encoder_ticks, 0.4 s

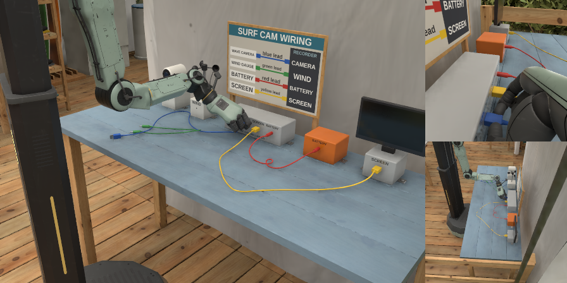R joints -19 2 88 -44 -70 116, 613 36 836, 52 10 -85, 21 -98 1, 3, tips 22 39 129, 24 70 131, 8 54 76, -13 52 68. Torso joints 747. Base. Camera -219 -1259 1491, 43 80 -42, 88 -48 0
1832,2073,3050,1547,1251,3368,3,22,39,129,24,70,131,8,54,76,-13,52,68,747,0,0,2048

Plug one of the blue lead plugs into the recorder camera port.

1832,2072,3051,1547,1249,3369,6,22,37,129,24,71,131,8,53,77,-13,52,68,747,0,0,2048
